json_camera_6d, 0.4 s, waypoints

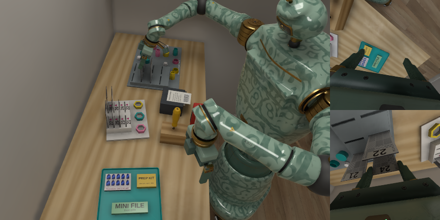R -120 -245 1341, -39 61 69, -8 72 -69, 68. L 93 159 791, -8 68 73, 30 71 -63, 110. Base. Camera 955, 8 -68 -73
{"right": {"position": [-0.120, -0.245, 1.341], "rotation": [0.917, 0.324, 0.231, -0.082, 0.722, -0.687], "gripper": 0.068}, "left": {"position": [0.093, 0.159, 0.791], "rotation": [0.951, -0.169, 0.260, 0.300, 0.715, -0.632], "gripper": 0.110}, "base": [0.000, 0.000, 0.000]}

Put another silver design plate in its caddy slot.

{"right": {"position": [-0.120, -0.258, 1.327], "rotation": [0.917, 0.324, 0.231, -0.082, 0.722, -0.687], "gripper": 0.058}, "left": {"position": [0.092, 0.159, 0.791], "rotation": [0.951, -0.168, 0.260, 0.299, 0.715, -0.632], "gripper": 0.110}, "base": [0.000, 0.000, 0.000]}
